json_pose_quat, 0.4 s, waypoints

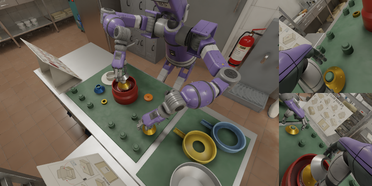R 533 -39 1051, 1 1 -100, 91 42 1, 73, tips 15 3 124, 24 91 125, 6 91 125, -10 40 63. L 628 240 924, 1 0 -100, -82 58 -1, 86, tips 15 4 124, 24 -97 125, 6 -97 126, -10 -40 66. Base. Camera 892 434 1585, -46 -44 -77, -66 75 -4
{"right": {"position": [0.533, -0.039, 1.051], "rotation": [0.001, 0.540, 0.842, 0.006], "gripper": 0.073, "thumb": [0.015, 0.003, 0.124], "index": [0.024, 0.091, 0.125], "middle": [0.006, 0.091, 0.125], "ring": [-0.010, 0.040, 0.063]}, "left": {"position": [0.628, 0.240, 0.924], "rotation": [0.003, -0.460, 0.888, -0.004], "gripper": 0.086, "thumb": [0.015, 0.004, 0.124], "index": [0.024, -0.097, 0.125], "middle": [0.006, -0.097, 0.126], "ring": [-0.010, -0.040, 0.066]}, "base": [0.000, 0.000, 0.000]}

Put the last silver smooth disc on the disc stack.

{"right": {"position": [0.533, -0.040, 1.009], "rotation": [0.006, 0.540, 0.841, 0.005], "gripper": 0.069, "thumb": [0.015, 0.006, 0.125], "index": [0.024, 0.091, 0.126], "middle": [0.006, 0.090, 0.125]}, "left": {"position": [0.628, 0.239, 0.896], "rotation": [0.003, -0.462, 0.887, -0.004], "middle": [0.006, -0.097, 0.125]}}
